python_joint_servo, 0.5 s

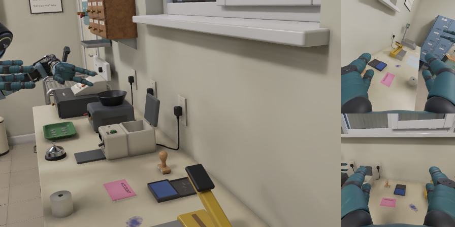R joints 20 49 -28 137 55 -29 94, 453 -29 1291, 57 82 -7, 82 -57 0, 112, tips 19 -66 131, 19 66 131, -19 66 131, -19 -66 131. L joints -39 -6 63 138 -67 74 -140, 299 357 1199, 89 -44 -9, -40 -87 30, 99, tips 19 57 131, 19 -58 132, -19 -58 132, -19 58 132. Torso joints 871. Camera 1165 -709 1447, -41 87 -29, 91 41 -5
right.servo_j([0.341, 0.856, -0.490, 2.400, 0.968, -0.515, 1.645])
right.gripper.move(0.112)
right.move_thumb(0.019, -0.066, 0.131)
right.move_index(0.019, 0.066, 0.131)
right.move_middle(-0.019, 0.066, 0.131)
right.move_ring(-0.019, -0.066, 0.131)
left.servo_j([-0.684, -0.102, 1.106, 2.412, -1.171, 1.298, -2.451])
left.gripper.move(0.099)
left.move_thumb(0.019, 0.057, 0.131)
left.move_index(0.019, -0.058, 0.132)
left.move_middle(-0.019, -0.058, 0.132)
left.move_ring(-0.019, 0.058, 0.132)
torso.move(0.871)

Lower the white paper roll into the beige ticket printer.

right.servo_j([0.344, 0.851, -0.491, 2.400, 0.964, -0.520, 1.648])
left.servo_j([-0.625, -0.020, 0.706, 2.422, -1.733, 1.094, -2.285])
left.gripper.move(0.071)
left.move_thumb(0.019, 0.044, 0.131)
left.move_index(0.019, -0.046, 0.131)
left.move_middle(-0.019, -0.046, 0.131)
left.move_ring(-0.019, 0.046, 0.131)
